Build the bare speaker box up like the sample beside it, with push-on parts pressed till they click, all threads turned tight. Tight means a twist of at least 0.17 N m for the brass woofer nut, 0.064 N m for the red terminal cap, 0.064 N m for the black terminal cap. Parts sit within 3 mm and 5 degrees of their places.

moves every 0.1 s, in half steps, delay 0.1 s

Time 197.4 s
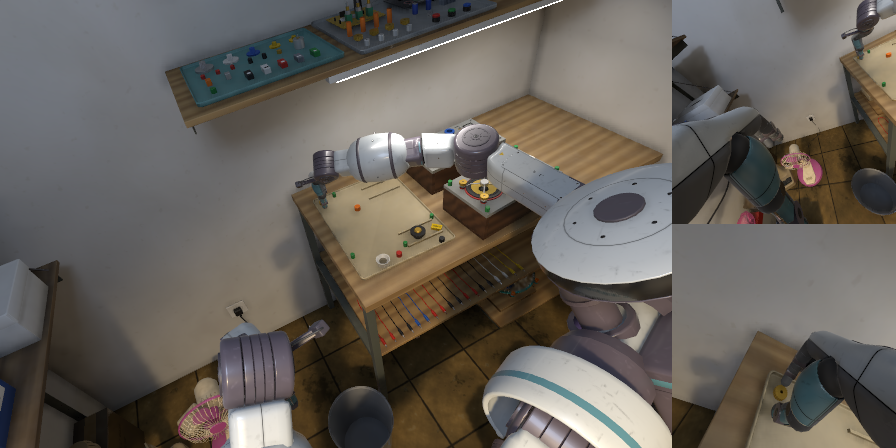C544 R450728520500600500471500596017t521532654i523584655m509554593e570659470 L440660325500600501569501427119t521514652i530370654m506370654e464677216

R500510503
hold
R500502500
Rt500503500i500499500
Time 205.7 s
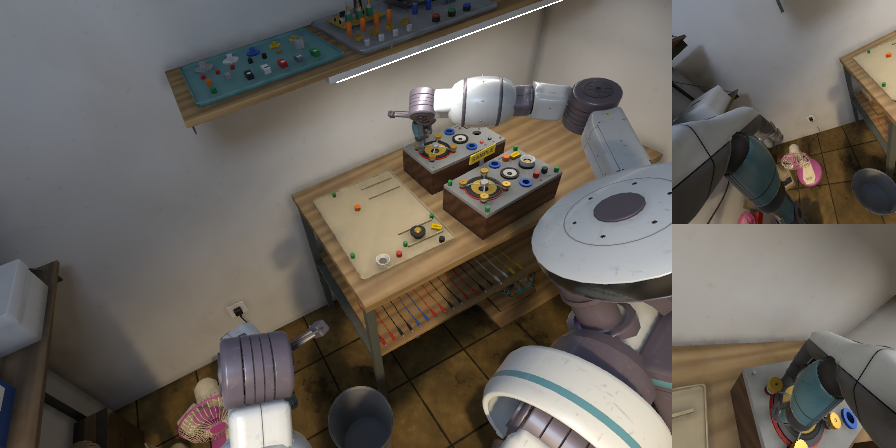C544 R548700548500600501534499594014t522533653i523583655m509552588e647645484 L440660325500600501569501427119t521514652i530370654m506370654e464677216

R455502540m500501502
R436500517m500501502
R451500483
R496500464m500501502
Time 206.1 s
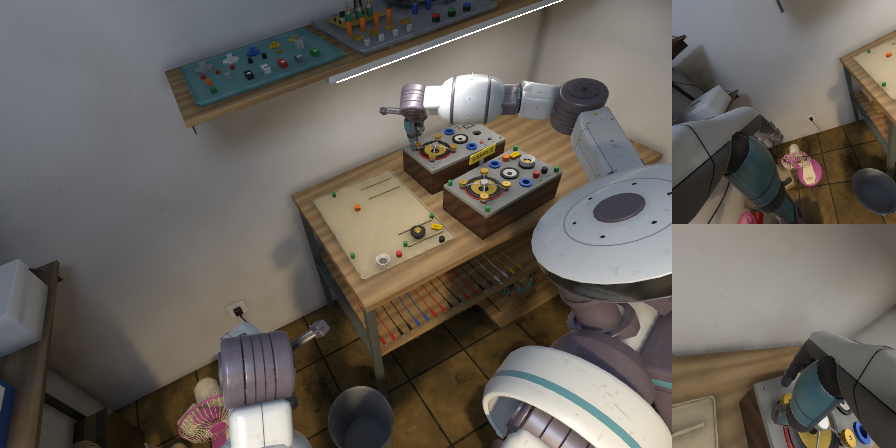C544 R539700554500600499534501594016t521532654i523583655m509553591e639645484 L440661325500600500569501427119t521514652i530370654m506370654e464677216

R548500461e554500496
R566498485e564500493
R549500514e536500496
R501500536
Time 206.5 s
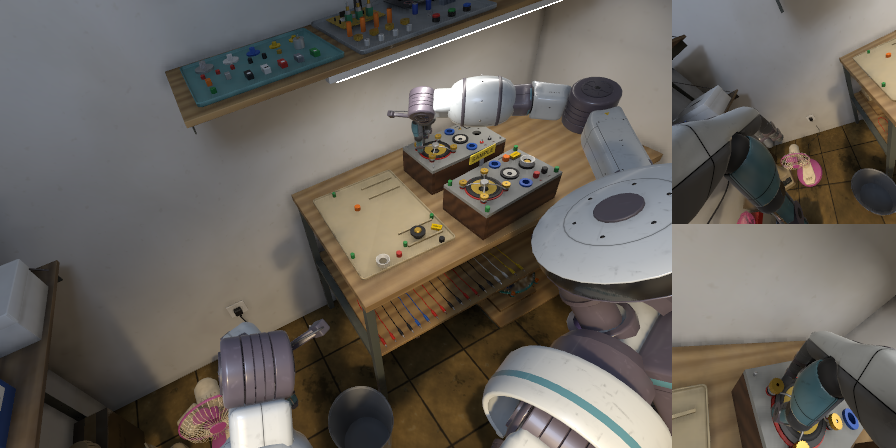C544 R548700549500600500534500594016t522533654i523584655m509554593e647645484 L440660326500600501569501427119t521514652i530370654m506370654e464677216

R452502539
R436504517
R454500484
R499500464e509494499
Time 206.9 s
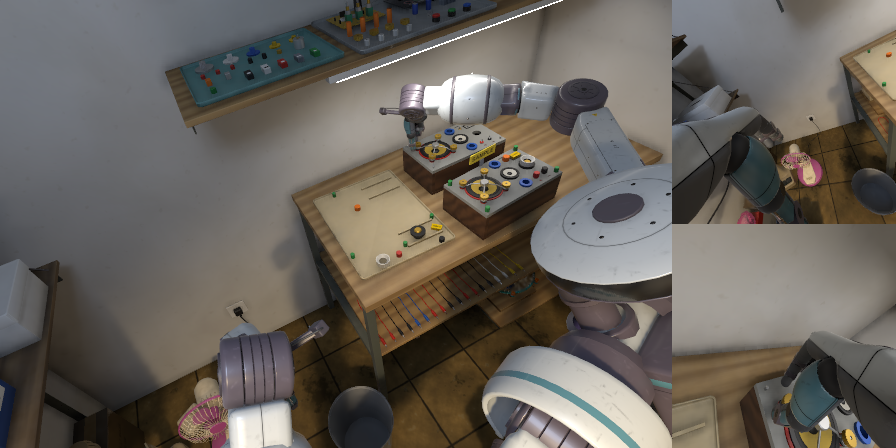C544 R539701554500600499534501594017t521532654i523583655m509554593e639645484 L439661326500600500569501427119t521514652i530370654m506370654e464677216

R548498461e555496495
R564498483
R548500515
R501500536
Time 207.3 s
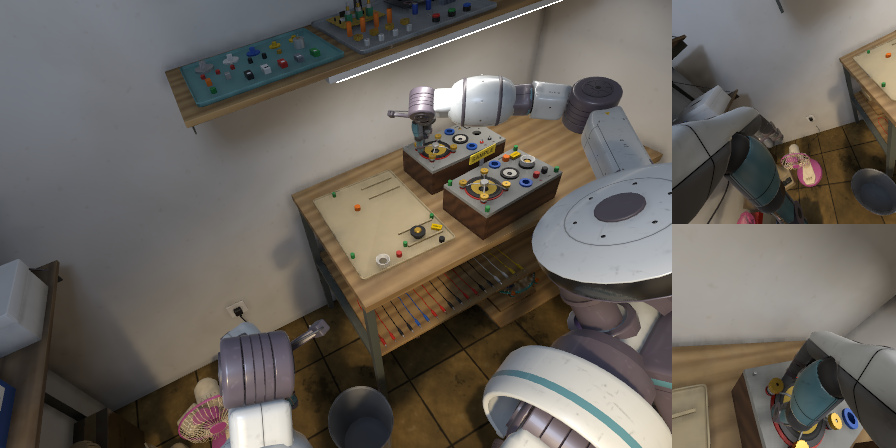C544 R548700549500600501534500594016t522533654i523584655m509554593e647645484 L440660326500600501569501427119t521514652i530370654m506370654e464677216

R452502539
R436502517e435494505
R451500483e461488501
R499500464
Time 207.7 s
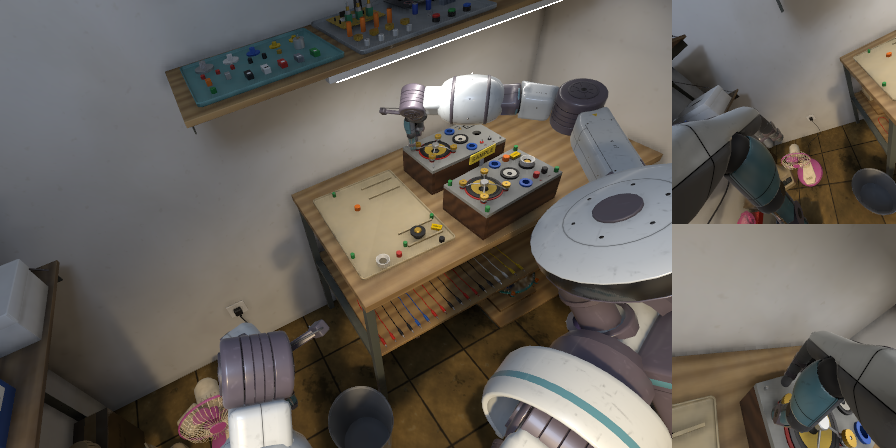C544 R539701554500600499534501594017t521532654i523583655m509554593e639645484 L439661326500600500569501427119t521514652i530370654m506370654e464677216

R546496462
R566500485
R548500515
R501500536
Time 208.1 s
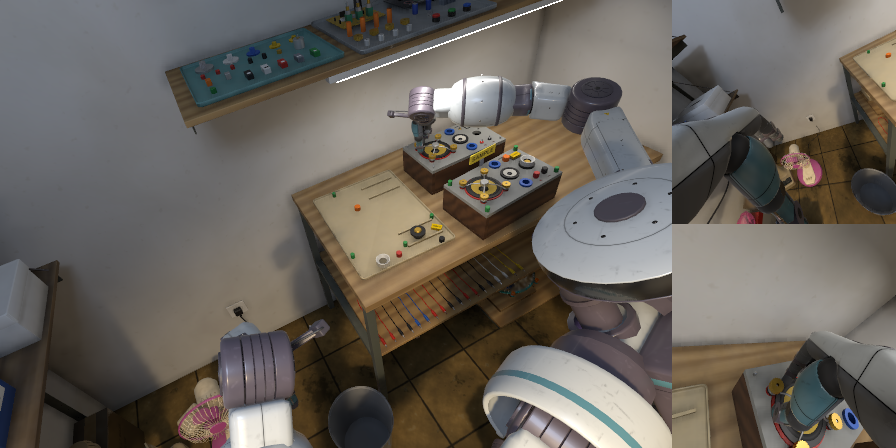C544 R548700549500600500534500594016t522533654i523584655m509554593e647645484 L440660326500600501569501427119t521514652i530370654m506370654e464677216

R454502538e440492506
R436502517e436490504
R454500484e464492501
R499500464
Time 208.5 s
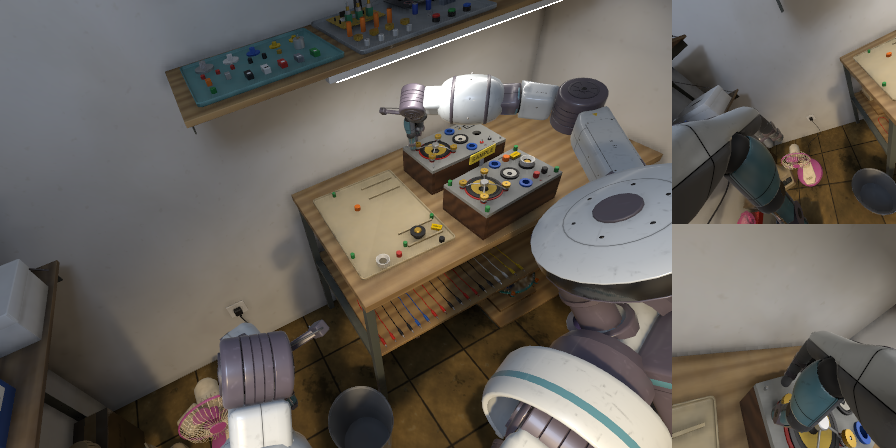C544 R539701554500600499534501594017t521532654i523583655m509554593e639644484 L439661325500600500569501427119t521514652i530370654m506370654e464677216

R546496462
R563498485
R548502515
R503500535e487498502
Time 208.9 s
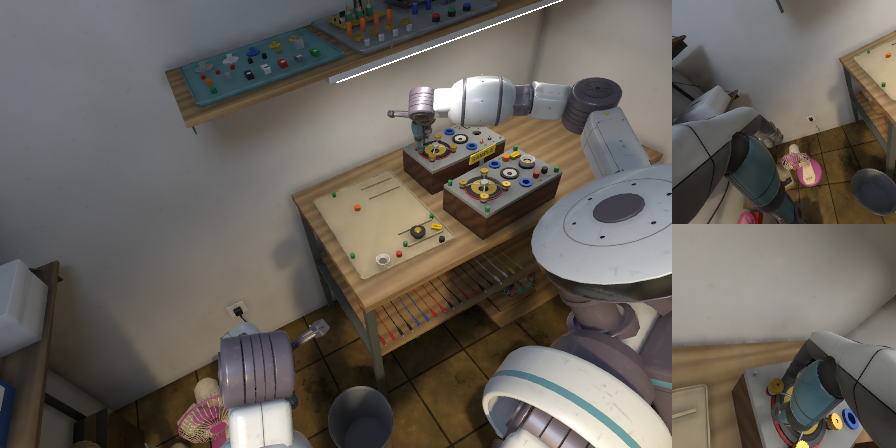C544 R548700549500600500534500594016t522533654i523584655m509554593e647645484 L440660326500600501569501427119t521514652i530370654m506370654e464677216

R454502538e442488505
R436502517
R452500485
R499500464
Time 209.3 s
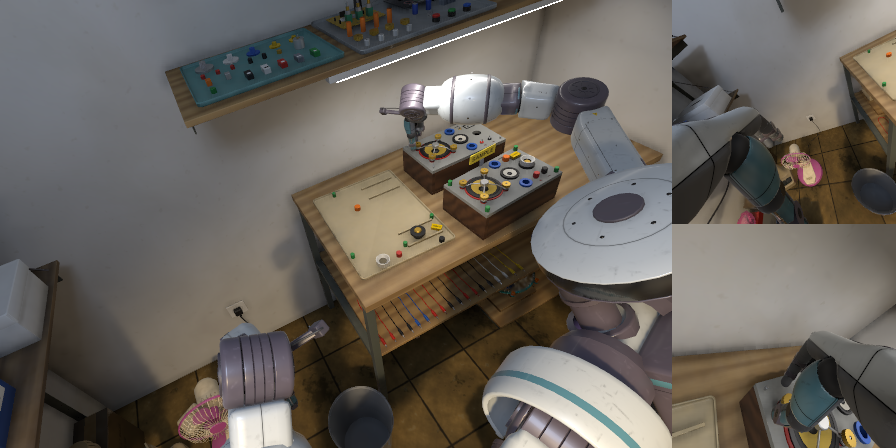C544 R539701554500600499534501594017t521532654i523583655m509554593e639644484 L439661325500600500569501427119t521514652i530370654m506370654e464677216

R548498461
R564498483
R548500515
R521500529e509498499
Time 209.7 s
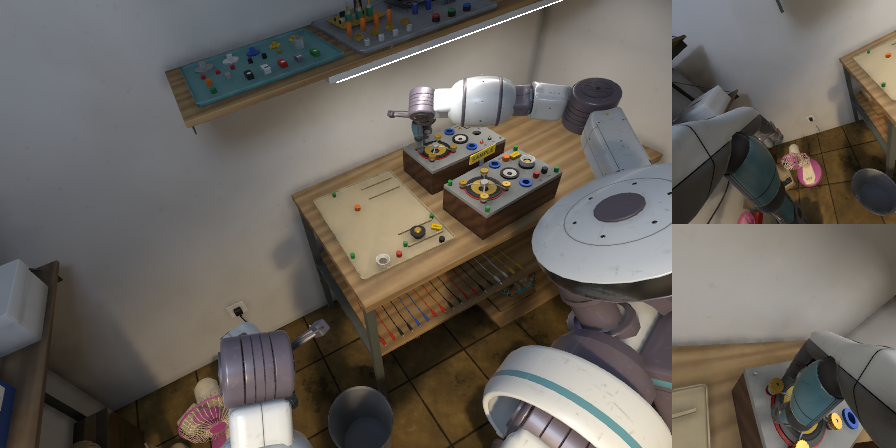C544 R548700549500600500534500594016t522533654i523584655m509554593e647645484 L440660326500600501569501427119t521514652i530370654m506370654e464677216

R504502519
R499500506
hold
hold
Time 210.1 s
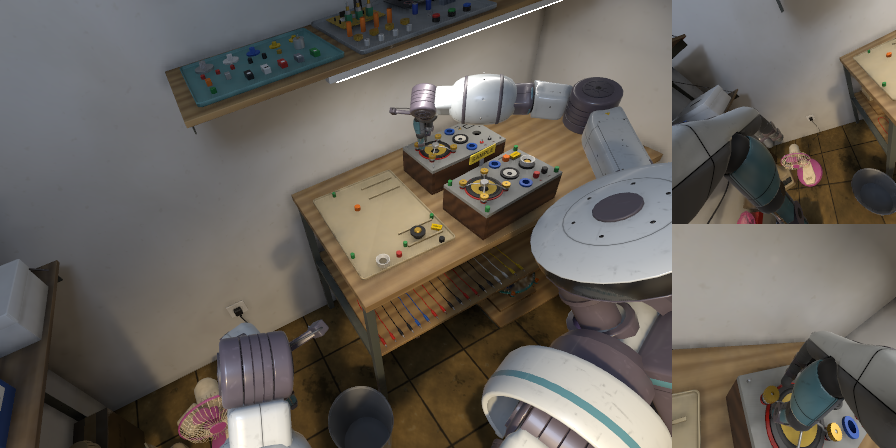C544 R549700552500600500534500594016t522533654i523583655m509554593e648645484 L440661326500600501569501427119t521514652i530370654m506370654e464677216

hold
R465502513
R434500521
R437500498e439490504
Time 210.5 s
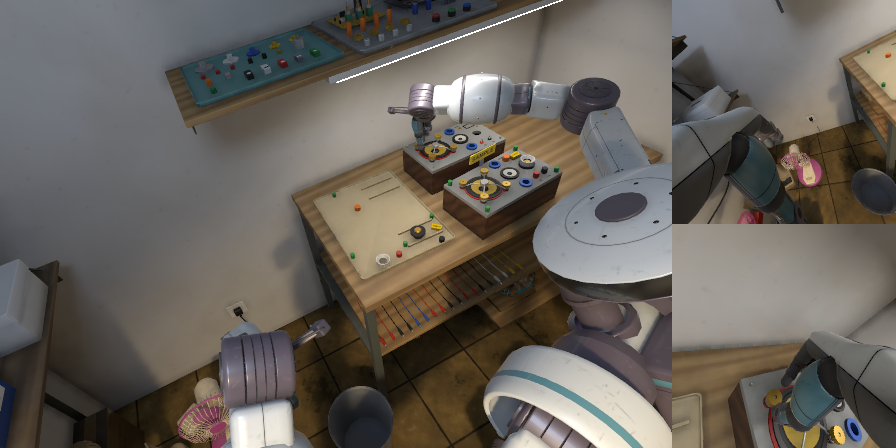C544 R545700553500600499534501594018t518530654i523583655m509554593e645645484 L440660325499600501569501427119t521514652i530370654m506370654e464677216

R470502472
R524500461
R562496470
R560498501i500499500
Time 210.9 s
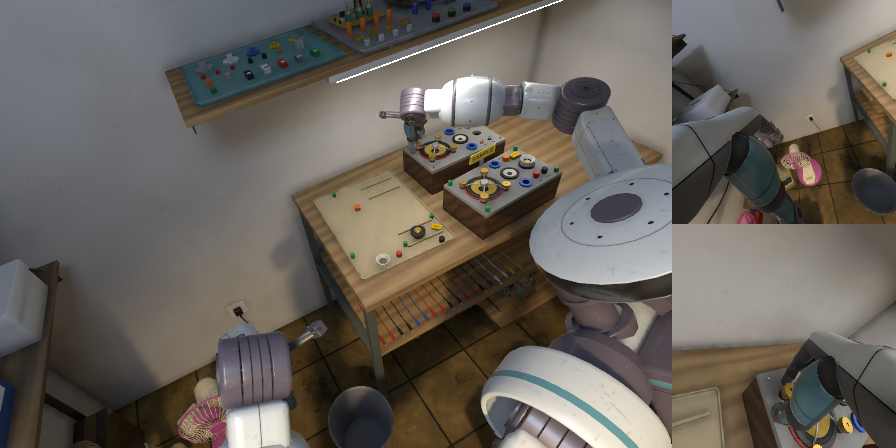C544 R542700549500600500534499594017t522533654i523586655m509554593e641644484 L439661326500600501569501427119t521514652i530370654m506370654e464677216

R530500528i500497500
R475502540e465494503
R438502530e430490506
R440500499e444490504
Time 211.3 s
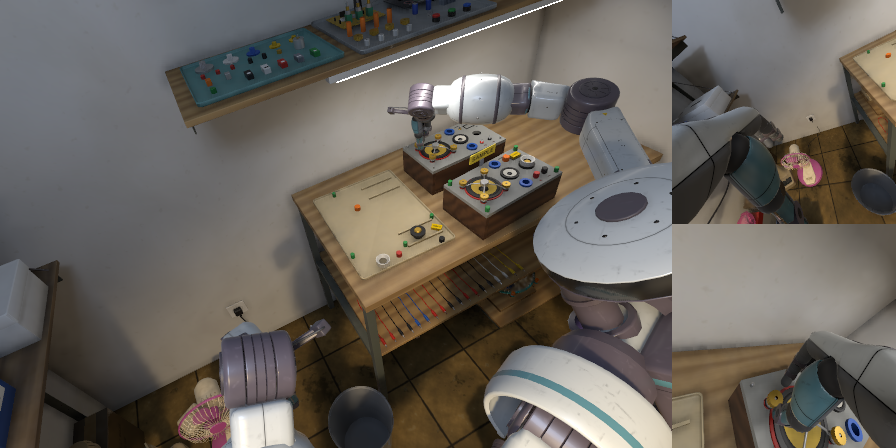C544 R545700553500600499534501594020t517528654i523583655m509554593e645645484 L440660326499600501569501427119t521514652i530370654m506370654e464677216

R470500472t505506499
R522496462t501502500
R562498470
R560500501
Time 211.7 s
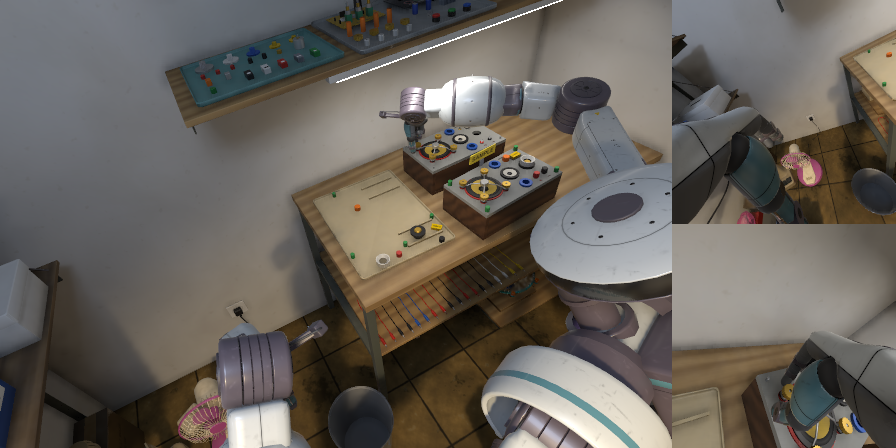C544 R542700549500600500534500594016t522533653i523586656m509554593e641644484 L439661326500600501569501427119t521514652i530370654m506370654e464677216

R527502527
R476502539e464496504
R439502531e430490506
R440500499
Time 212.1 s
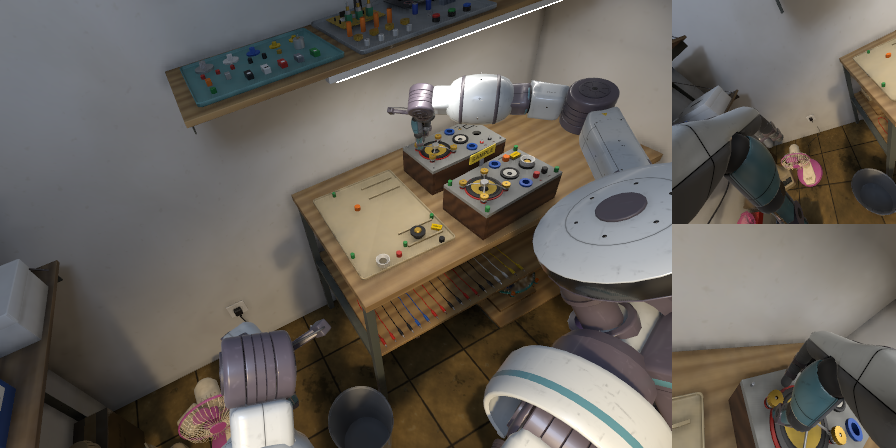C544 R545701553500600499534501594020t517529654i523583655m509554593e645645484 L440660326499600501569501427119t521514652i530370654m506370654e464677216

R470500472t505506499
R524498461t501502499
R562496470
R560498501t499499500e553500494
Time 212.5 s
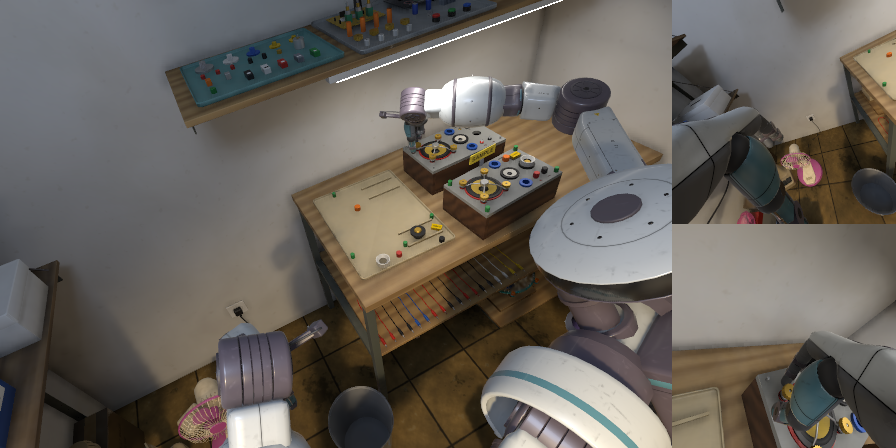C544 R542700549500600500534500594016t522534653i523586656m509554593e641644484 L439661326500600501569501427119t521514652i530370654m506370654e464677216

R528500529
R475502540
R438504530
R440502499
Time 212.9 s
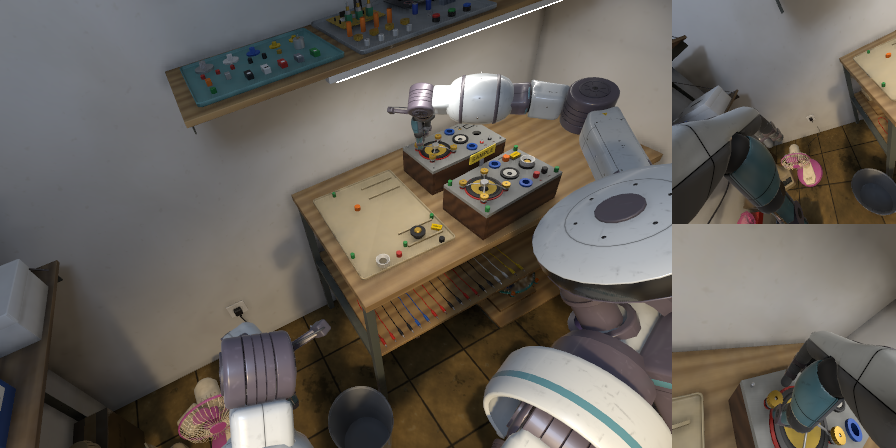C544 R545700553500600499534501594020t516529653i523583655m509554593e645645484 L440660325499600501569501427119t521514652i530370654m506370654e464677216

R471500474t505506500
R524500461t502502500e532494497
R561498469t501501500e564494493
R559498500
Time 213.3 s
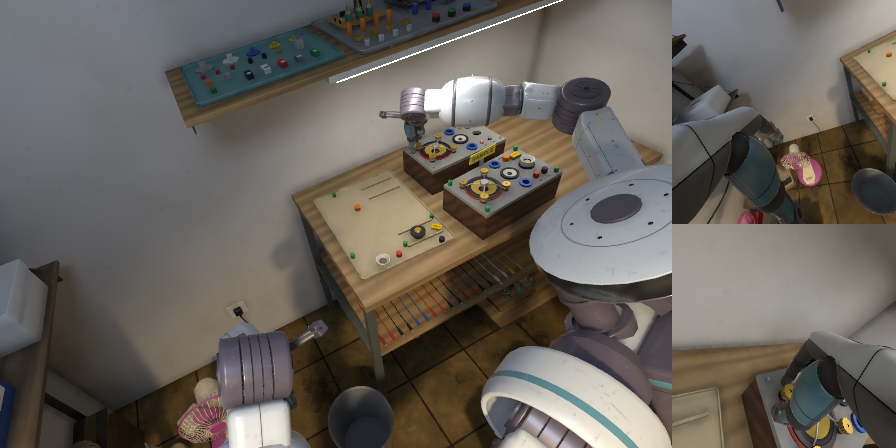C544 R542701549500600500534500594017t522533654i523586656m509554593e641644484 L439661326500600501569501427119t521514652i530370654m506370654e464677216

R528500529
R476504539
R439502531
R440500499
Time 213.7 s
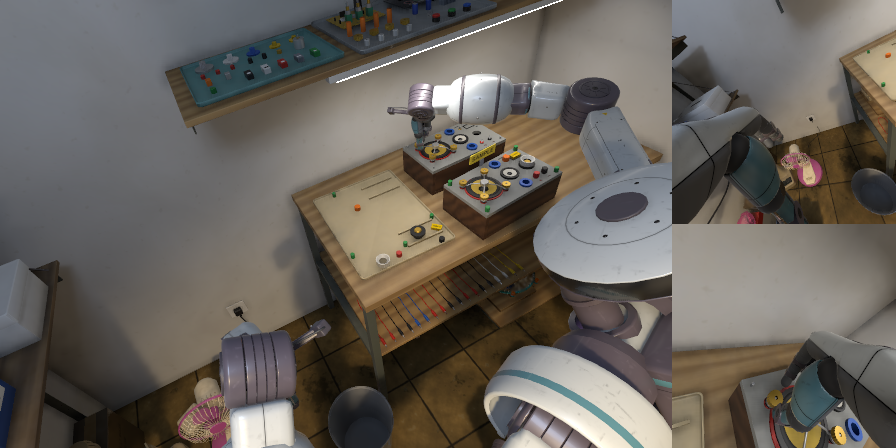C544 R545701553500600499534501594019t517529654i523583655m509554593e645645484 L440660326499600501569501427119t521514652i530370654m506370654e464677216

R470500472e478492501
R524500461e532494497
R562496470e569498493
R560498501
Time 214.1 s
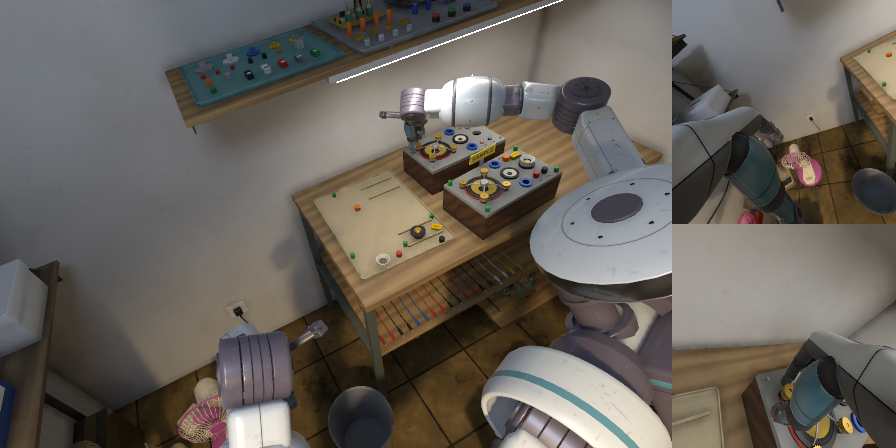C544 R542701549500600500534500594017t522533653i523586656m509554593e641644484 L439661326500600501569501427119t521514652i530370654m506370654e464677216

R528500529
R475502540
R438502530
R440500499
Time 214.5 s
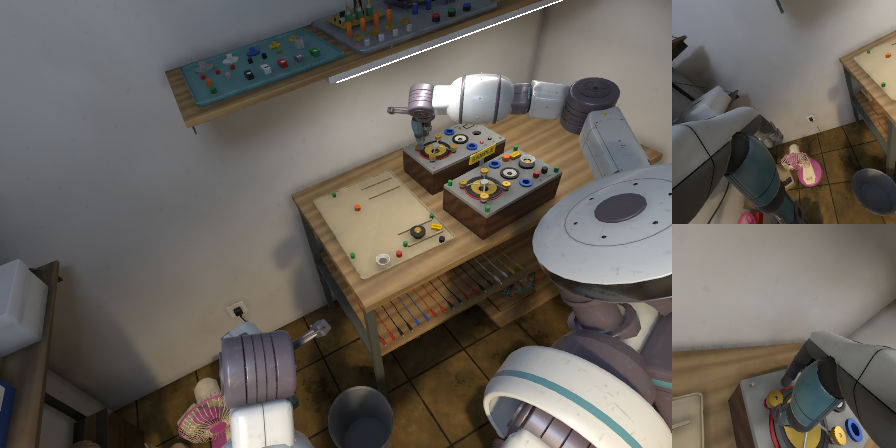C544 R545701553500600499534501594020t517529654i523583655m509554593e645645484 L440660326499600501569501427119t521514652i530370654m506370654e464677216

R470498472e478490501
R524500461e532494497
R559498470e569500493
R560500501
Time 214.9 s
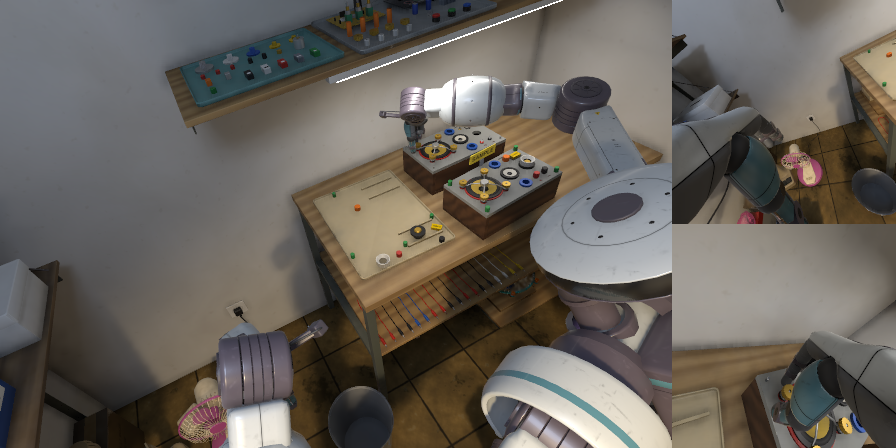C544 R542700549500600500534499594017t522533653i523586656m509554593e641644484 L439661326500600501569501427119t521514652i530370654m506370654e464677216

R534498527
R511502526
hold
R498500501
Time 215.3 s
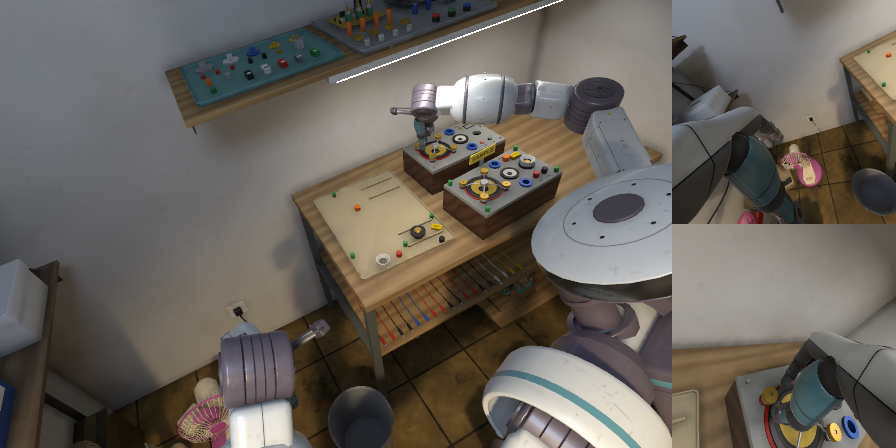C544 R549701552500600500534500594015t522533653i523583655m509554593e648645484 L440661326500600501569501427119t521514652i530370654m506370654e464677216

hold
hold
hold
R465500513
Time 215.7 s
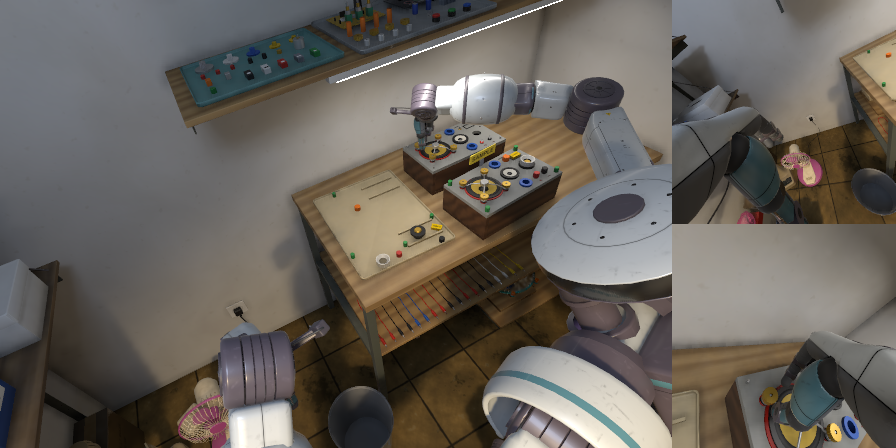C544 R549700552500600500534500594015t522533653i523583655m509554593e648645484 L440660326500600501569501427119t521514652i530370654m506370654e464677216

R435500519
R437500498e444492504
R469502473e484490499
R522500462e536496496
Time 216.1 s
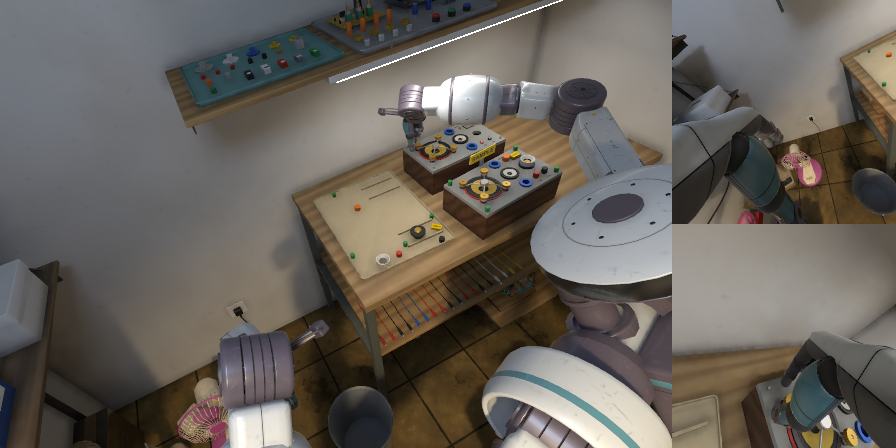C544 R539701552500600500534500594016t521532654i523583655m509554593e638645484 L439661326500600500569501427119t521514652i530370654m506370654e464677216

R562498470e567502494
R560496501
R530500528
R475502540
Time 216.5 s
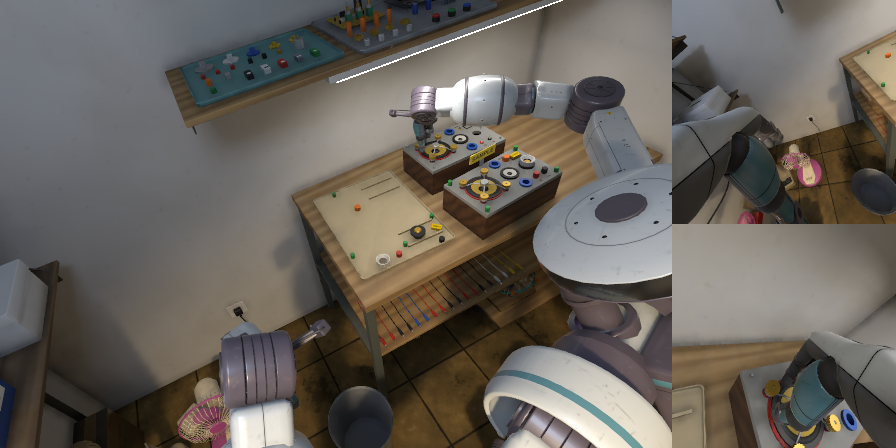C544 R549700550500600500534500594016t522533653i523583655m509554593e648644484 L441660325499600501569501427119t521514652i530370654m506370654e464677216

R438504530
R440500499
R471498474e484490499
R524500461
